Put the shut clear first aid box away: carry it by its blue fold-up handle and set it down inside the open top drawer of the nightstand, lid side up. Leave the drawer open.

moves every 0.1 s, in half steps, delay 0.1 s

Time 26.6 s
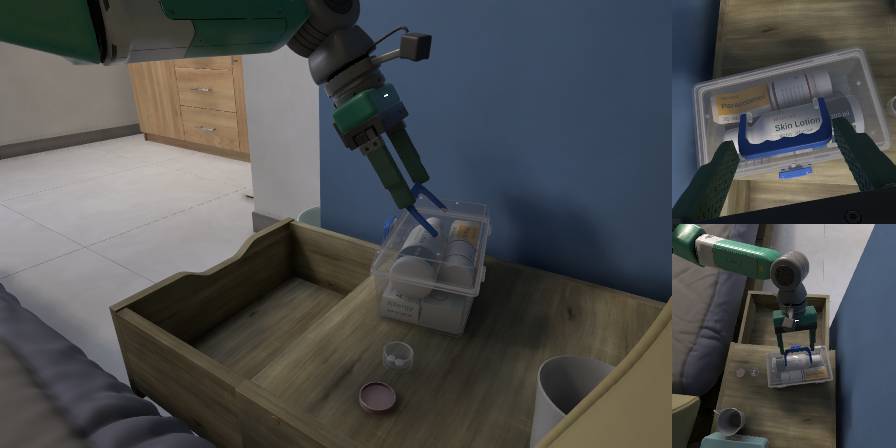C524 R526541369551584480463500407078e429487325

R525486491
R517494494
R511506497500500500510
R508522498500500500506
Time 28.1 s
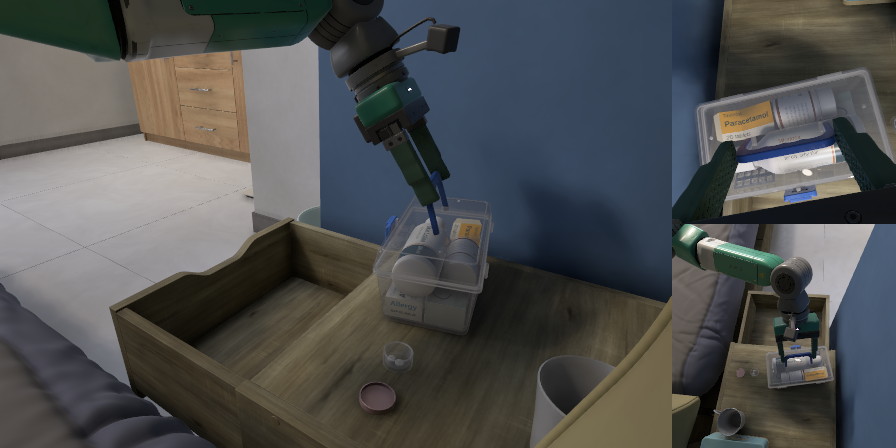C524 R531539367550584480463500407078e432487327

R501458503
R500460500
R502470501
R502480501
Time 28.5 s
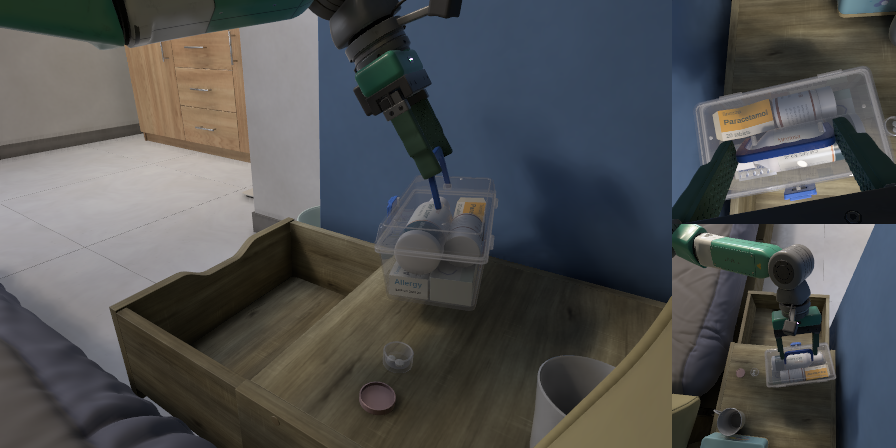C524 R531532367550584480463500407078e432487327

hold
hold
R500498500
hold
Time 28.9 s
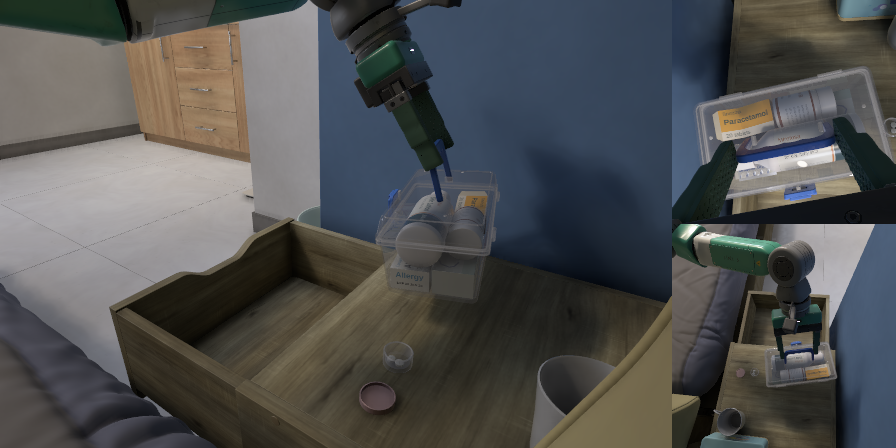C524 R531530367550584480463500407078e432487327

hold
R492498502
R481498505
R463496513500502500500
R445496520500506500500
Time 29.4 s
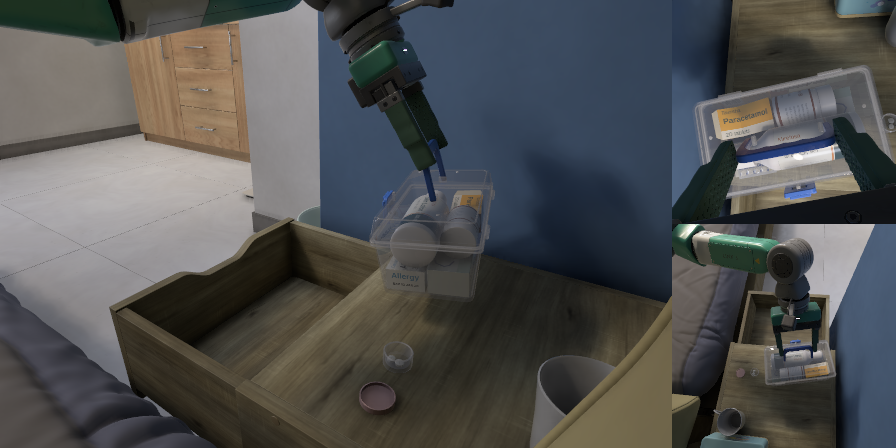C524 R528530367550584480463500407078e431487326

R424498526500510500500
R408498529502512501500
R398500530503512504500
R397504532503514504500
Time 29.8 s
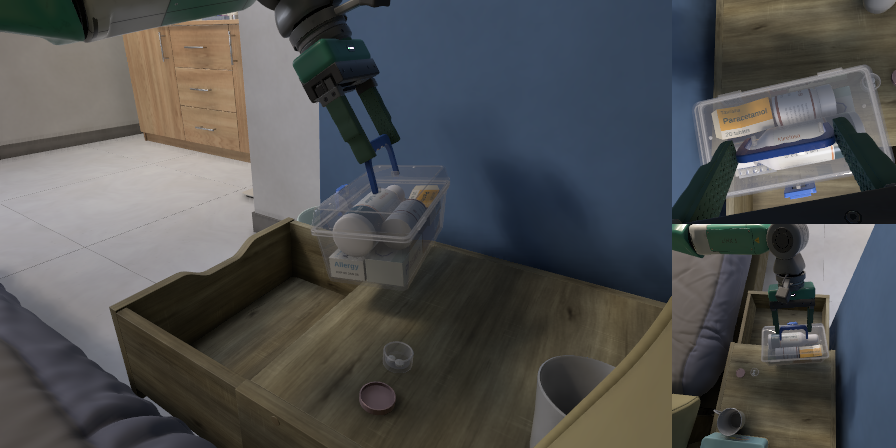C524 R512530373548585477456500410078e426487323

R397514532501516503500
R402528532501516503500
R409548527501512503500
R420566524501510503500
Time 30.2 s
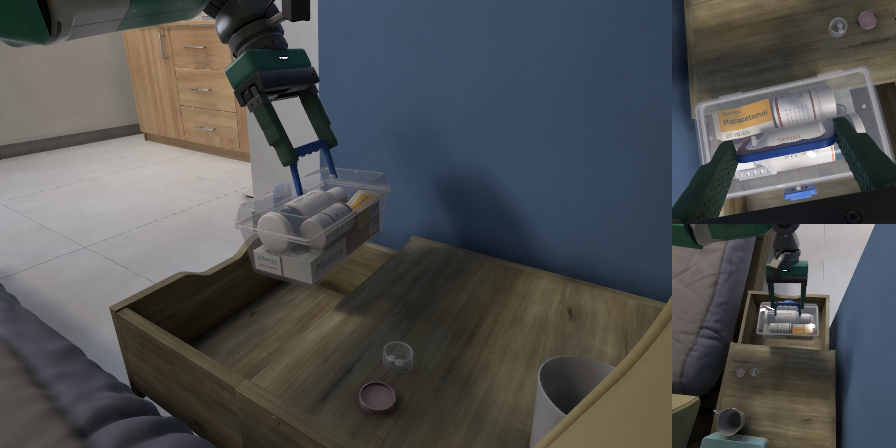C524 R491534379544586473447500415078e422487321

R440584517
R460594514
R477600508
R488600505
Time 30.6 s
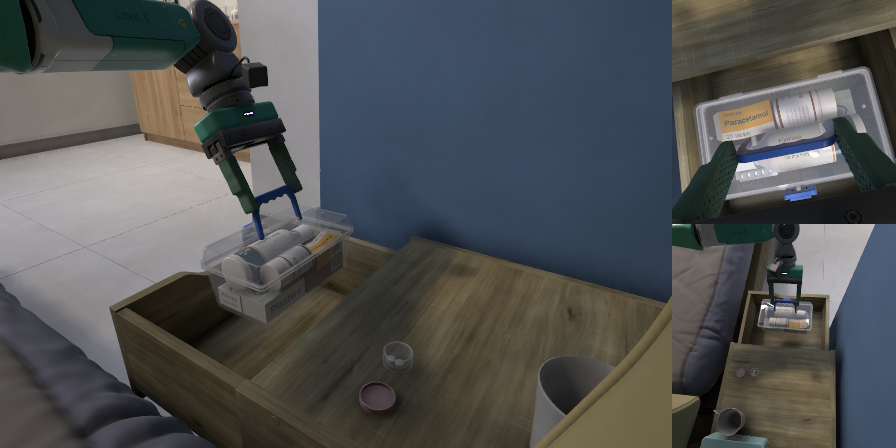C524 R479553383542586472444500417078e421487321

R496596503
R499586502
R500568500
R500548500
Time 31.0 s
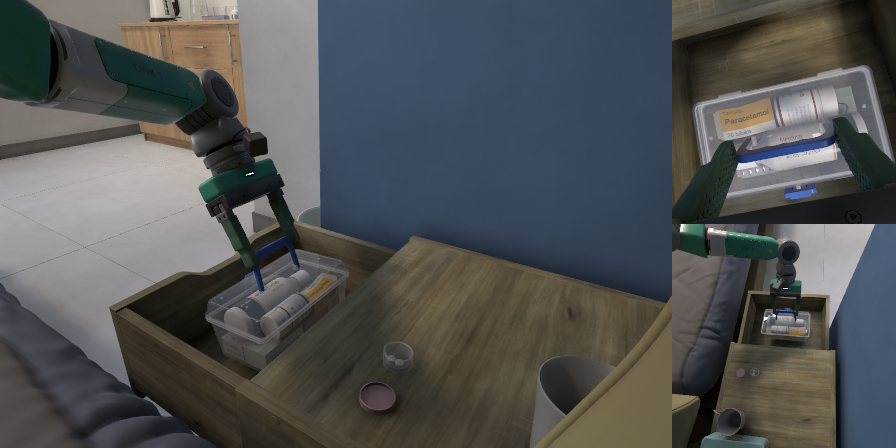C524 R478571383542586472444500417078e425487325

R500530500
R501518503
R497512501
hold
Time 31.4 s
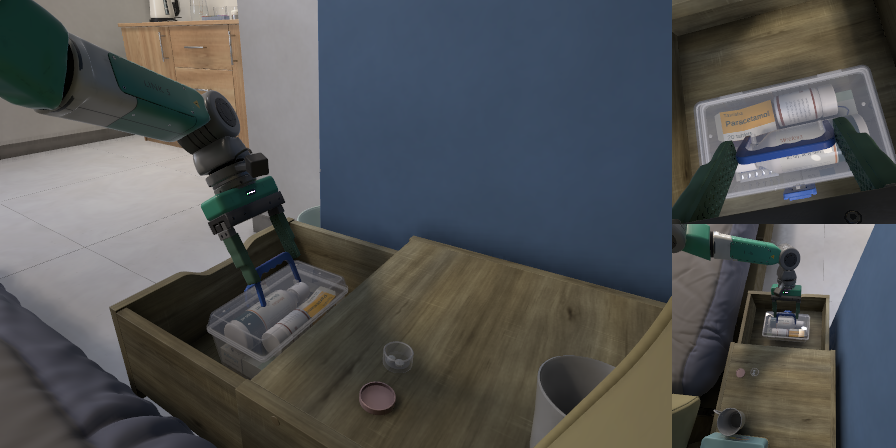C524 R478578383542586471444500417079e427487328

R505508496
hold
hold
hold
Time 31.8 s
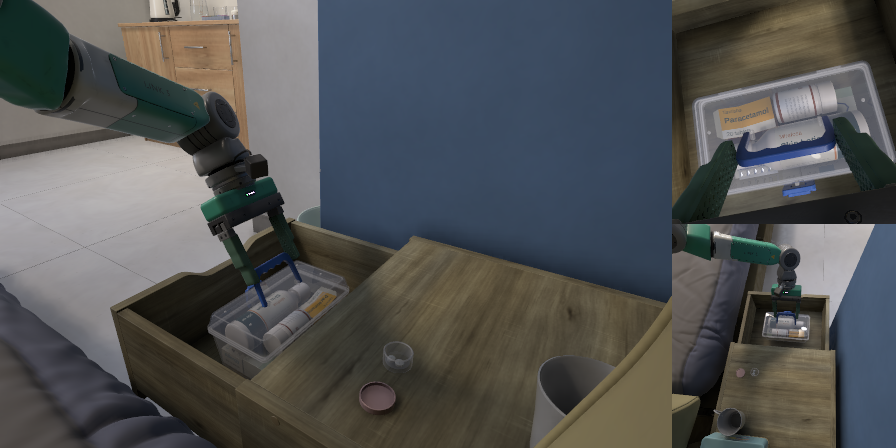C524 R478578383542586471444500417079e428487328

hold
R505508496502500501517
hold
hold
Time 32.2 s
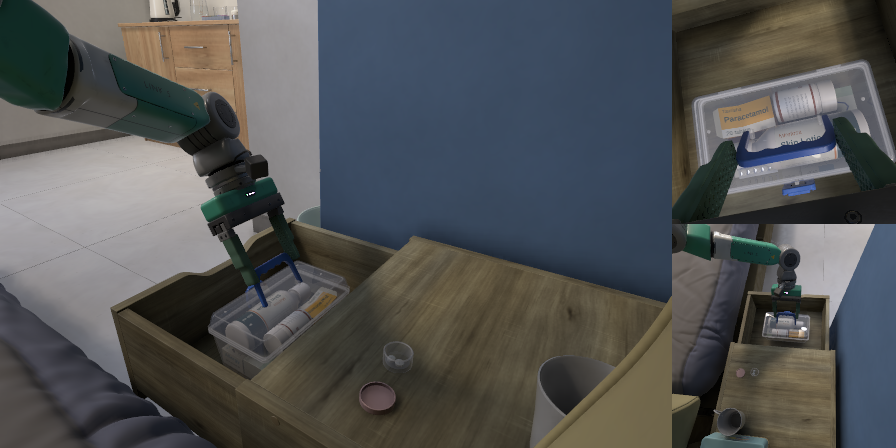C524 R478579383542586472444500417089e428487328

hold
R497496501500500500503
R496484503
R495464504500500500503
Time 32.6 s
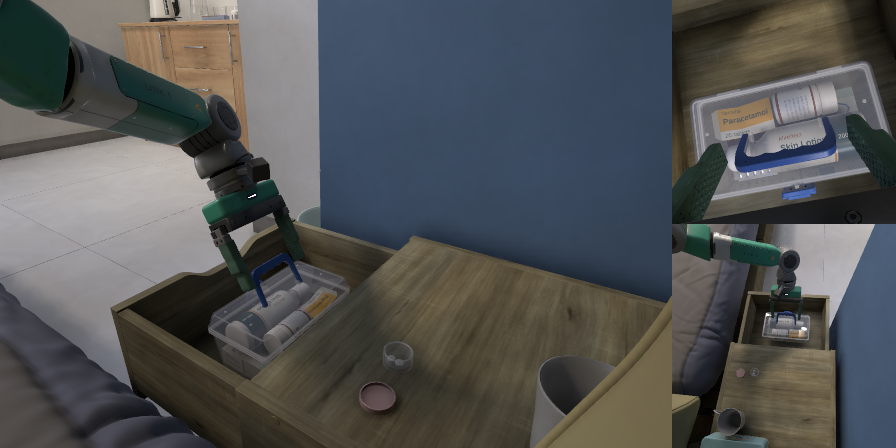C524 R478579383542586472444500417099e428487328

R489438508
R480418512500500500503
R472410517
R468408521
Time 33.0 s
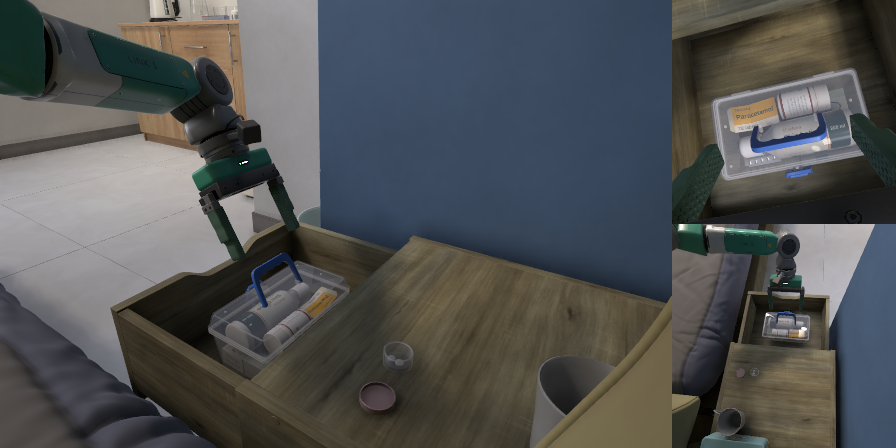C524 R475565385542587472444501417105e424487324

R466410524
R467422523498500499505
R474442518
R484464512
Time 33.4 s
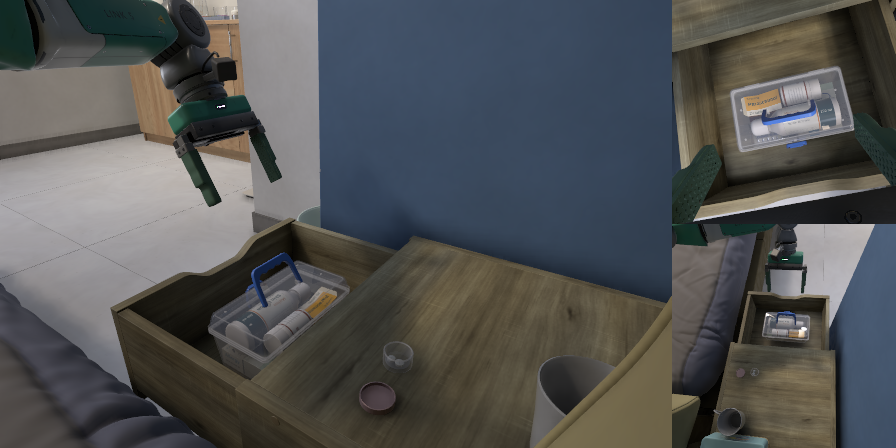C524 R468547390542587473444501417110e422487322

R494484506
hold
hold
R499500497
hold
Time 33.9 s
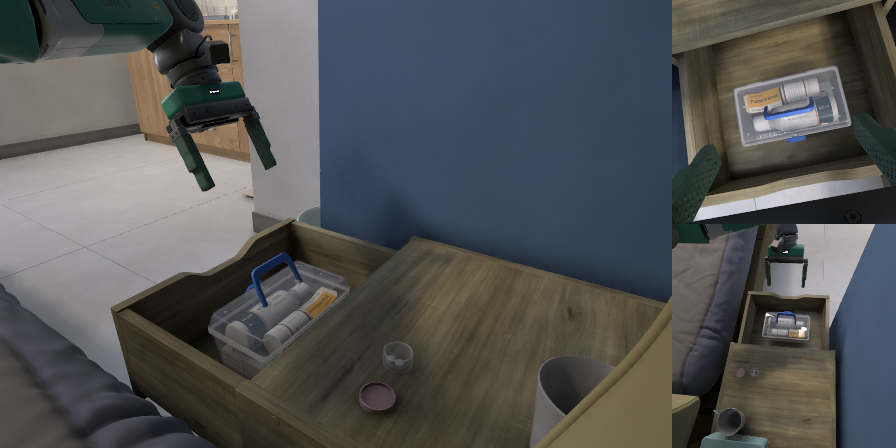C524 R467544391542586472444500417110e423487323

hold
hold
hold
hold
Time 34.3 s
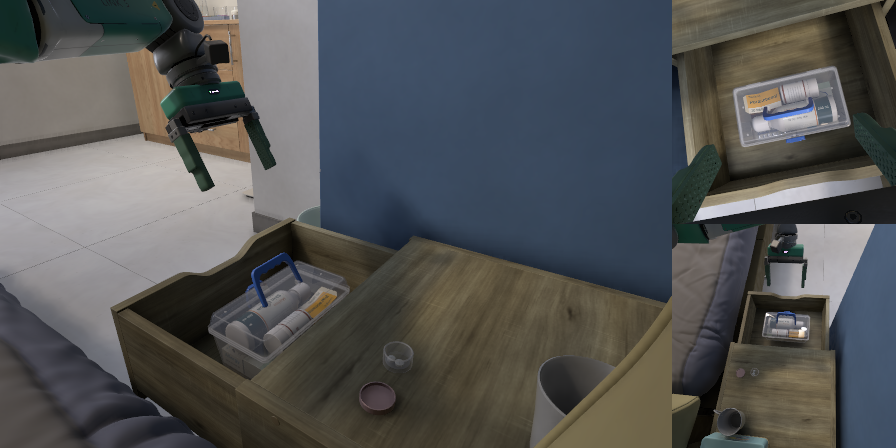C524 R467544390542586472444500417110e422487323

hold
hold
hold
hold
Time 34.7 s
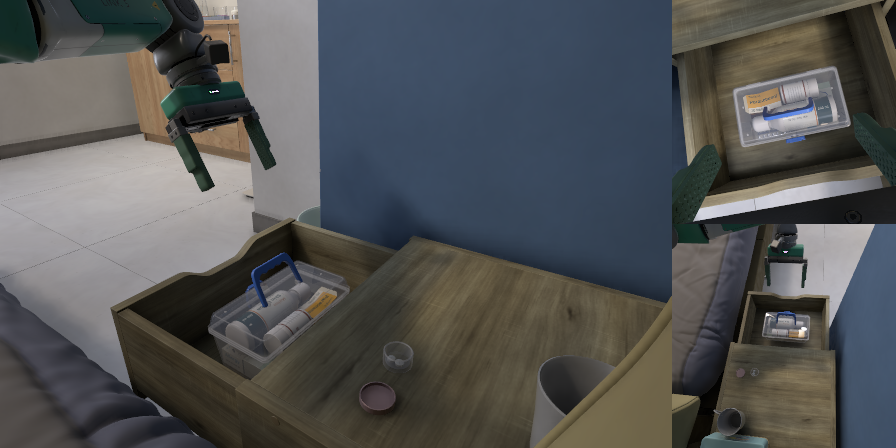C524 R467544390542586472444500417110e422487323

done
